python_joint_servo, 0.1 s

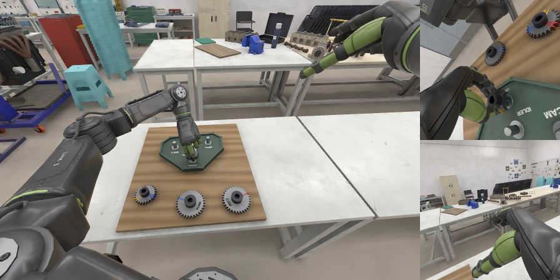R joints 97 38 -52 126 46 -92 108, 477 -68 480, 57 58 -58, 82 -41 39, 96, tips 15 -12 123, 21 106 124, 4 106 125, -13 107 122, -28 104 102. L joints 75 41 -75 65 114 -103 -126, 489 239 90, 11 -18 -98, 87 50 0, 20, tips 16 -28 125, 25 -63 126, 7 -64 125, -10 -43 56, -22 -41 51. Torso joints 391. Base. Camera 101 27 565, 69 23 -69, 32 -95 0
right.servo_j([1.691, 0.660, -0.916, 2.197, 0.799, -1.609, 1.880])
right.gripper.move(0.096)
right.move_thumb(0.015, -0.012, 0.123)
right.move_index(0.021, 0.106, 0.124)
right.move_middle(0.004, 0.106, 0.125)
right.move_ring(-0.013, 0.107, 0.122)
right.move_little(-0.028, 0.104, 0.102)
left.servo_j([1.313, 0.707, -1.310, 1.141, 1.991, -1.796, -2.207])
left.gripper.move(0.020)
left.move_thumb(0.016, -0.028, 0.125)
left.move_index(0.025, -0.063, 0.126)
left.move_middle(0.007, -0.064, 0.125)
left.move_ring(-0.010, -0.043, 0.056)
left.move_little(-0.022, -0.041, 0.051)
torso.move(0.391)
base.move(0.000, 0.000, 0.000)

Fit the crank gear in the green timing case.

left.servo_j([1.297, 0.704, -1.310, 1.134, 1.980, -1.783, -2.219])
left.gripper.move(0.006)
left.move_thumb(0.018, -0.047, 0.120)
left.move_index(0.022, -0.053, 0.123)
left.move_middle(0.006, -0.056, 0.122)
left.move_ring(-0.010, -0.042, 0.056)
left.move_little(-0.021, -0.041, 0.051)
